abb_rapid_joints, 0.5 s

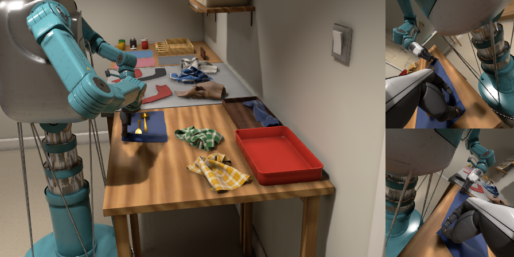R joints 37 55 -72 125 69 -51 -24, 246 -119 30, -17 1 -99, 8 100 0, 0, tips 16 39 123, 19 53 124, 6 45 63. L joints 28 55 -62 124 67 -53 -41, 264 136 18, 0 0 -100, 7 100 0, 21, tips 15 -22 124, 15 -72 125, 7 -44 74. Torso joints 343. Base. Camera 225 -1583 603, 17 92 -37, 98 -19 -3
T_ROB_R: MoveAbsJ [36.8,54.8,-72.4,124.8,68.9,-50.7,-24.4], vmax, fine, tool0;
T_ROB_R: g_MoveTo 0.0;
T_ROB_R: Set_thumb [16.4,39.1,123.4];
T_ROB_R: Set_index [18.9,53.2,124.5];
T_ROB_R: Set_middle [6.3,44.8,62.9];
T_ROB_L: MoveAbsJ [27.8,54.7,-62.3,123.6,67.3,-53.4,-41.3], vmax, fine, tool0;
T_ROB_L: g_MoveTo 20.6;
T_ROB_L: Set_thumb [15.0,-22.1,124.1];
T_ROB_L: Set_index [15.1,-71.5,125.4];
T_ROB_L: Set_middle [6.6,-44.0,74.5];
Set_torso [342.6];
Set_base [0.0,0.0,0.0];

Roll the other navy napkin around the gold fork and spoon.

T_ROB_R: MoveAbsJ [36.8,54.8,-72.4,124.8,68.9,-50.8,-24.4], vmax, fine, tool0;
T_ROB_R: g_MoveTo 0.3;
T_ROB_R: Set_thumb [17.2,55.3,117.1];
T_ROB_R: Set_index [19.6,37.5,117.4];
T_ROB_R: Set_middle [6.3,44.7,63.0];
T_ROB_L: MoveAbsJ [27.4,54.4,-62.6,122.4,67.3,-52.8,-42.3], vmax, fine, tool0;
T_ROB_L: g_MoveTo 21.3;
T_ROB_L: Set_thumb [15.1,-22.2,124.3];
T_ROB_L: Set_index [14.7,-71.4,125.2];
T_ROB_L: Set_middle [6.6,-43.9,74.6];
Set_base [0.0,-0.1,0.0];
